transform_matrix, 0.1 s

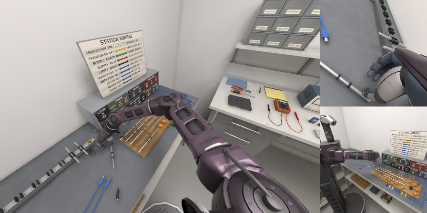R 508 71 915, 0 0 -100, 6 100 0, 18, tips 13 24 104, 20 55 105, 5 55 105, -8 34 55, -18 34 48. Base. Head -28 42. Camera 126 -41 1455, 65 -35 -67, -47 -88 0
matrix: -0.998 0.061 0.000 0.508 0.061 0.998 -0.001 0.071 0.000 -0.001 -1.000 0.915; gripper: 0.018; thumb: 0.013 0.024 0.104; index: 0.020 0.055 0.105; middle: 0.005 0.055 0.105; ring: -0.008 0.034 0.055; little: -0.018 0.034 0.048
base: 0.000 0.000 0.000
head: -0.490 0.734

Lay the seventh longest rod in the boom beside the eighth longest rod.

matrix: -0.998 0.058 0.001 0.507 0.058 0.998 -0.001 0.071 -0.001 -0.001 -1.000 0.898; thumb: 0.013 0.024 0.105; ring: -0.008 0.034 0.056
head: -0.487 0.734
